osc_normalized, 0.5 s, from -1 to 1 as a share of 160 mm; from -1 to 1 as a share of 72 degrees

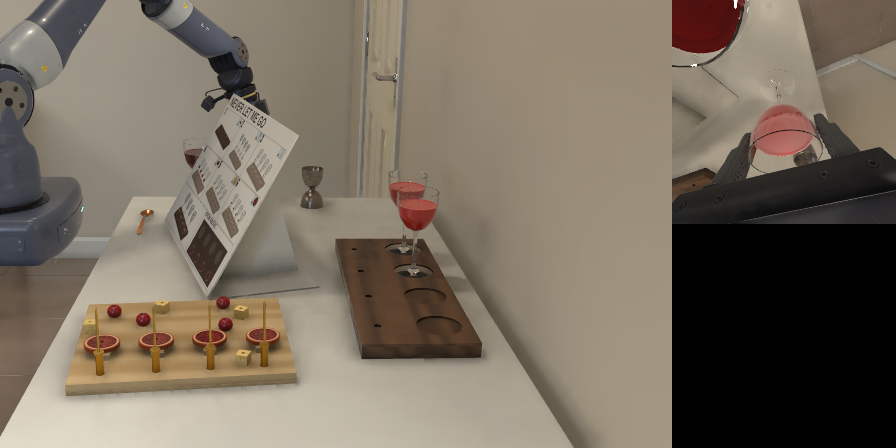R 493 422 938, 31 -3 -95, 10 99 1, 75. Base. Camera 500 -1331 1348, 9 95 -31, 100 -8 3

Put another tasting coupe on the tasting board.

[0.000, 0.010, 0.031, 0.000, 0.000, 0.000, 0.00, 0.000, 0.000, 0.000]
